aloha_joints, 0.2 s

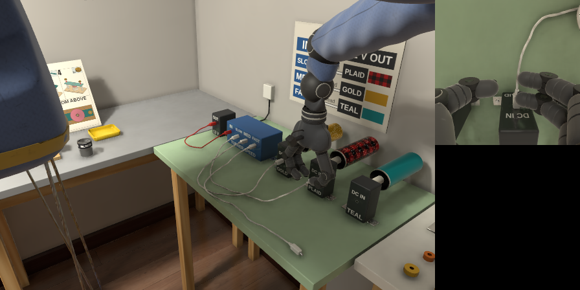R joints 84 39 -109 102 -68 -10 69, 718 -218 79, 1 0 -100, 13 99 0, 23, tips 0 -23 159, 15 23 160, -15 22 160. Torso joints 858. Base. Camera 55 -701 586, 54 72 -45, 79 -61 -2
[1.462, 0.686, -1.904, 1.772, -1.189, -0.175, 1.197, 0.15, 0.000, -0.023, 0.159, 0.015, 0.023, 0.160, -0.015, 0.022, 0.160, 0.858, 0.000, 0.000, 0.000]

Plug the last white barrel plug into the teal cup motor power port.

[1.432, 0.761, -1.878, 1.859, -1.207, -0.213, 1.542, 0.15, 0.000, -0.024, 0.159, 0.015, 0.022, 0.160, -0.015, 0.022, 0.160, 0.859, 0.000, 0.000, 0.000]
